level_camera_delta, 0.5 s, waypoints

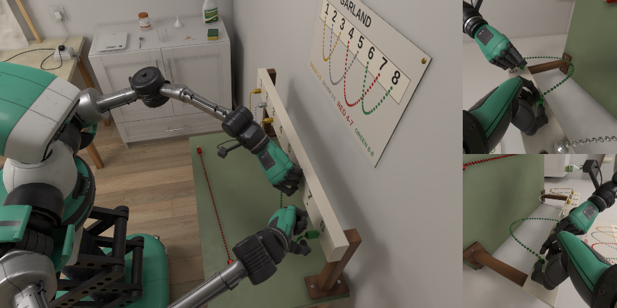R 154 626 317, 79 61 6, -18 12 98, 9, tips 18 30 106, 18 64 108, 7 43 74, -10 40 65, -21 39 59. L 158 622 479, 77 62 17, -12 -12 99, 4, tips 19 -33 106, 20 -60 108, 6 -45 62, -10 -43 56, -22 -42 51. Base. Camera 869, -2 73 68, 100 2 0

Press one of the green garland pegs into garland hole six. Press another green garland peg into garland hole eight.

R504500501500500500492t500505500i501494500m500500500r500500500l500500500 L507503503500500500496t499483491i502517490m500500500r500500500l500500500 B500500500
